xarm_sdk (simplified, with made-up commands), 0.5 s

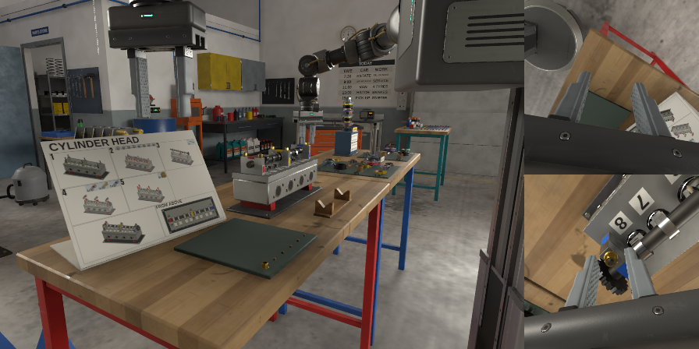R 404 -667 189, 0 0 -100, 75 66 0, 30. L 447 280 335, 0 1 -100, 100 5 0, 48. Base. Camera 196 679 343, 28 -94 -21, -96 -28 0
right.set_servo_cartesian([403.7, -667.4, 188.6, 179.9, 0.2, 131.3])
right.set_gripper_position(233)
left.set_servo_cartesian([447.3, 280.3, 335.2, -180.0, -0.3, 93.0])
left.set_gripper_position(368)
base.move(0.0, 0.0, 0.0)

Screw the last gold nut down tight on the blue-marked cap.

right.set_servo_cartesian([402.9, -664.9, 206.3, 179.9, 0.2, 132.2])
left.set_servo_cartesian([447.4, 280.5, 335.2, -180.0, -0.3, 93.0])
